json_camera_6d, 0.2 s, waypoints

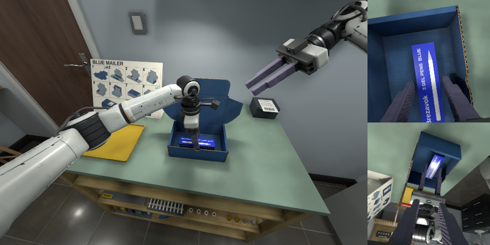R 229 -116 439, -74 54 40, 9 67 -74, 36. L 57 82 585, 17 75 64, -12 66 -74, 54. Base. Head 10 42. Camera 1320, 0 -74 -67
{"right": {"position": [0.229, -0.116, 0.439], "rotation": [0.670, 0.511, 0.539, 0.089, 0.666, -0.741], "gripper": 0.036}, "left": {"position": [0.057, 0.082, 0.585], "rotation": [0.978, -0.047, -0.202, -0.120, 0.663, -0.739], "gripper": 0.054}, "base": [0.000, 0.000, 0.000], "head": [0.174, 0.735]}

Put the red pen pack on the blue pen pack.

{"right": {"position": [0.229, -0.116, 0.439], "rotation": [0.670, 0.511, 0.539, 0.089, 0.666, -0.741], "gripper": 0.036}, "left": {"position": [0.047, 0.042, 0.550], "rotation": [0.978, -0.048, -0.201, -0.119, 0.665, -0.737], "gripper": 0.054}, "base": [0.000, 0.000, 0.000], "head": [0.177, 0.733]}
